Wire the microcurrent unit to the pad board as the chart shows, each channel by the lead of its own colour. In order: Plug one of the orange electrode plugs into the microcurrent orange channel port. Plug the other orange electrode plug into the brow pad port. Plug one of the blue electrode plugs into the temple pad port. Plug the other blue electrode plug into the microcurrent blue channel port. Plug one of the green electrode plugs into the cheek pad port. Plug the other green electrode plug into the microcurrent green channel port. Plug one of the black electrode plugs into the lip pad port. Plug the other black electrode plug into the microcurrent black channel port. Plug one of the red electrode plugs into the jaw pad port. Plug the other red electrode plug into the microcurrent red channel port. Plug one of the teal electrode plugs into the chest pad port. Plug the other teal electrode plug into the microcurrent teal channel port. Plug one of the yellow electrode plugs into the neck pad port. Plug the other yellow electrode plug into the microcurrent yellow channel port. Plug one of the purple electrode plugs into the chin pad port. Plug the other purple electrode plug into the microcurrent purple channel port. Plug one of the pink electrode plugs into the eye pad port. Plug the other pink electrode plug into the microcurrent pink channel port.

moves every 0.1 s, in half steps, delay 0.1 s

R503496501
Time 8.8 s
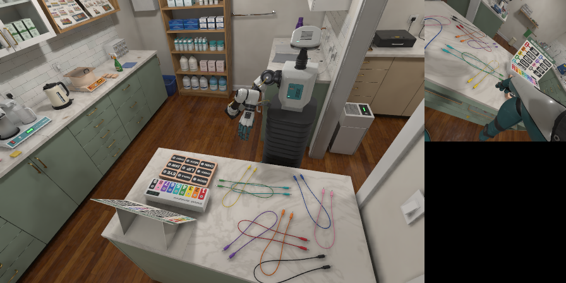C542 R539706488500600500460500408096t515488623i521606624m504606625r487607622l472604602e519713558

Rm500498500
Ri498500500m500481499r500489501l500498501
R504498498i496500500m500456485r500458494l502476507
Ri495500500m502446462r502437467l506446496
Rm502460457r503451448l507440468
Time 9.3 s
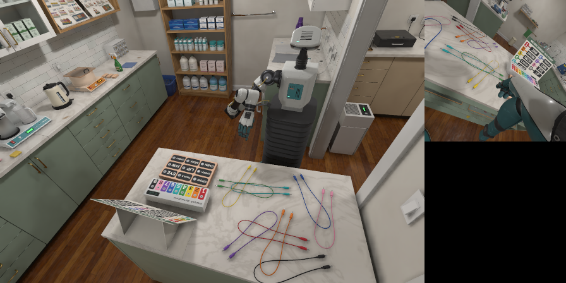C542 R538706487500600500460500408075t515488623i517605624m505552598r489549601l476561605e519713558

Ri498500500m502484470l505463455
Rl501490466
Rm500499494
Rm500500496r500500498l500502495
Rr500501496l501501497
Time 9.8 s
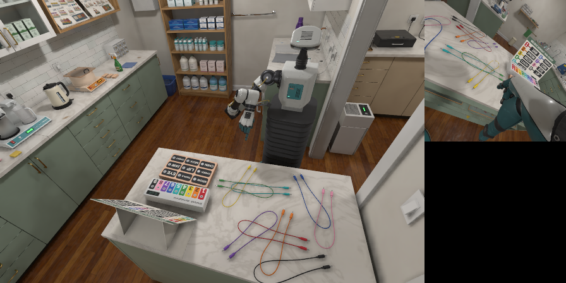C542 R538706487500600500460500408072t515488623i515605624m506543576r490540570l478539562e519713558

R504498498
R503500494497498499500r500500498l500500499
R503502489495498498500r500500499
R501504486492496498500
R501506481491496496500
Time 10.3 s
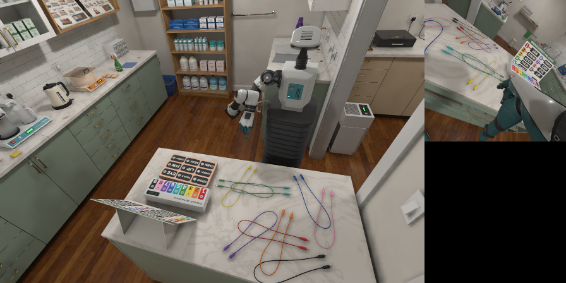C542 R538707485501600497461497408072t515488623i515606624m506544575r490540566l479539560e519713559

R501510477490496494500
R502512474487496493500
R501512472484494493500
R500512470482494492500
R499514469479494491500
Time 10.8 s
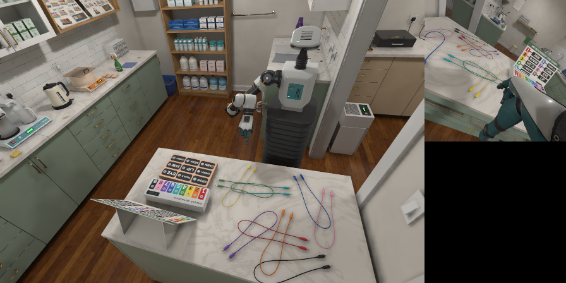C542 R538711478508599485465489407072t515488623i515606624m506544575r490540566l479539560e519714565

R498514467479496491500
R494514469476496490500
R494514469474498489500
R491514471474498489500
R490514474474498489500
